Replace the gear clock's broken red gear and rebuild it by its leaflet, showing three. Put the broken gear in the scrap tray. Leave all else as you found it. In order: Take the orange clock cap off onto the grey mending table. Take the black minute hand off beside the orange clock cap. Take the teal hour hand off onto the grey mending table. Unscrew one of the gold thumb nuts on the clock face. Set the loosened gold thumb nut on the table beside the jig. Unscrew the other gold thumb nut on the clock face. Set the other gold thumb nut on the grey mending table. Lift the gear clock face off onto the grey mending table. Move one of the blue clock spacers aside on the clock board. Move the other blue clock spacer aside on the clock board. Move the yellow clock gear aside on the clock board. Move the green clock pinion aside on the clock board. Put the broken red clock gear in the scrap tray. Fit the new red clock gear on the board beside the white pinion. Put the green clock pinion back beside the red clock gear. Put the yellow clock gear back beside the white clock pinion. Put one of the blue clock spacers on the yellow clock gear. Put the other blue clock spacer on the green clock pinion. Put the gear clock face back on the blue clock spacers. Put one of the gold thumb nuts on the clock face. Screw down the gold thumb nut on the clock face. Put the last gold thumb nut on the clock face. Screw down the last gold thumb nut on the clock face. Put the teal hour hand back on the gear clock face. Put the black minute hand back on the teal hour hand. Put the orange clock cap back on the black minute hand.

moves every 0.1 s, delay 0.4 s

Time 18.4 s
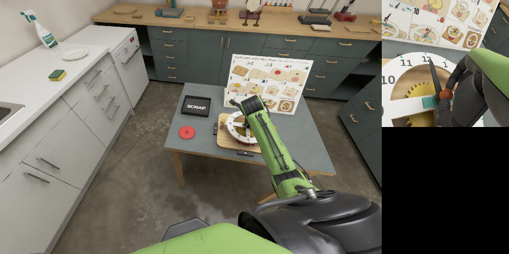C553 R573645368500600500575500566007t517533606i518565607m506543574r490540566e577619284

Rt501504497i501493497
Rt500505498i501493498m500500497r500500497
Rm500500497r500500497
Rm500500497
Rm500500497r500500497
hold
R499497500i501493497m500500497r500501497
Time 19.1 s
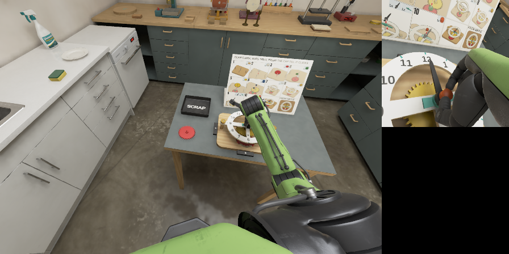C553 R573645368500600500575500566004t518534606i518563607m506543571r490540563e577619284

R499493500500501500500
R499488500500502500500t501507496i502492496m500500497r500501498
R498484500t501509495i502490495r500501498
R493486501500498500500t501507496i502492496m500501498
